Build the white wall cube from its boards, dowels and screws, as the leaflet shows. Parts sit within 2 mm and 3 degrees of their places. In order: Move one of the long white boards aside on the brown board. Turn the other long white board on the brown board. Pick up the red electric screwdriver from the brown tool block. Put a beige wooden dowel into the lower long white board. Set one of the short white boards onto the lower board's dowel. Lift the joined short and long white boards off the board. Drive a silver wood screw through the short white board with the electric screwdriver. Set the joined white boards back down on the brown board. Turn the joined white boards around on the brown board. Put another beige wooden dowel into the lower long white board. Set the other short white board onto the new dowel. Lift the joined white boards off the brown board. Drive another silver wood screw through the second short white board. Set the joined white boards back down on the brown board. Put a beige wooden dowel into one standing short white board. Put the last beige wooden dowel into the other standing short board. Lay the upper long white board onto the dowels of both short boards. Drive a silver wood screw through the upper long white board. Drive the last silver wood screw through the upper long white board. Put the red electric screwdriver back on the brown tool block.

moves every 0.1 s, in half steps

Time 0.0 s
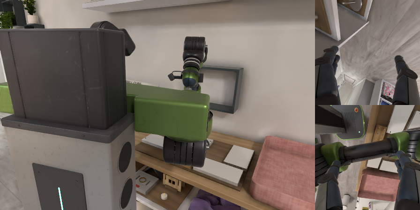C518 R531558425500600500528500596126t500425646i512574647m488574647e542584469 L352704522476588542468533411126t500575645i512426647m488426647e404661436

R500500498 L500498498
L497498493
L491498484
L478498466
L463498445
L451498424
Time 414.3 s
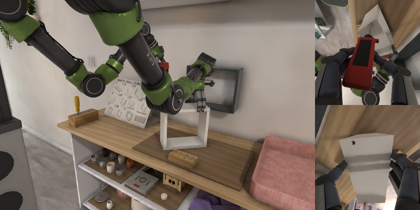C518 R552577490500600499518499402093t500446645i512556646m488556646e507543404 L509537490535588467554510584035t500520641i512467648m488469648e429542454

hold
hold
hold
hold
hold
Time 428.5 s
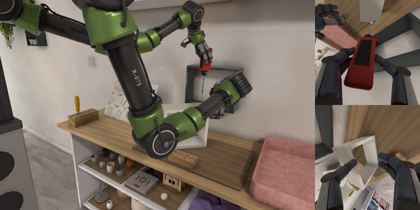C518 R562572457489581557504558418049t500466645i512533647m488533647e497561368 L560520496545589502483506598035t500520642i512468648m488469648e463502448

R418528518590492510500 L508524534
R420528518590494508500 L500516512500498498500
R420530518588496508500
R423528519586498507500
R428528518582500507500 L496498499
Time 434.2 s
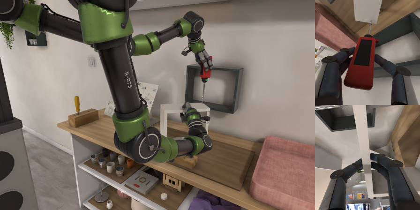C518 R535579479481500598500600500008t500487645i512512646m488512647e487563368 L562529499546589502480508598035t500520642i512468648m488469648e463503449

L496510499
L494514497
L494518499
L494520499
Rt500532480m500472484 L496522501
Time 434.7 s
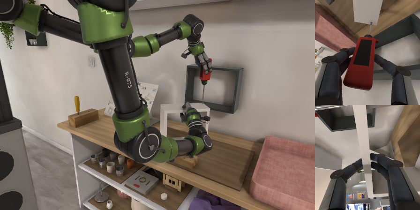C518 R535579479481500598500600500008t500487645i512512646m488512647e488563368 L561532499546589502480508598035t500520641i512468648m488469648e462504449

L498506500
hold
L494500497
hold
L494502499
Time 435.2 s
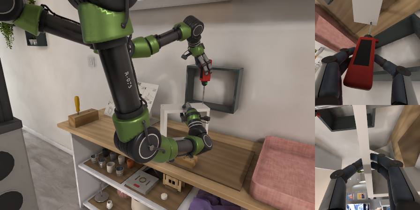C518 R535579479481500598500600500008t500486645i512512646m488512646e487563368 L562533499546589502480508598035t500520641i512468648m488469648e462505449

hold
L494504499
hold
hold
L496504499
hold
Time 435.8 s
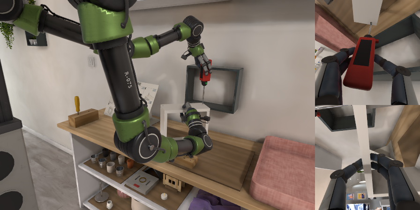C518 R535579479481500598500600500008t500487645i512512646m488512646e488563368 L561533499546589502480508598035t500520641i512468648m488469648e462505449

hold
hold
hold
hold
Rt500532481i500473485
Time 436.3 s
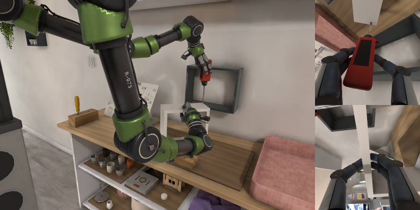C518 R535579479481500598500600500008t500487645i512512646m488512646e488563368 L561533499546589502480508598035t500520641i512468648m488469648e462505449

hold
hold
hold
hold
hold
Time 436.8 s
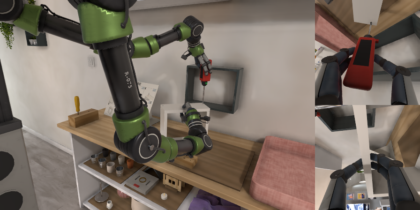C518 R535579479481500598500600500008t500487645i512512646m488512646e488563368 L561533499546589502480508598035t500520641i512468648m488469648e462505449

hold
hold
hold
hold
hold
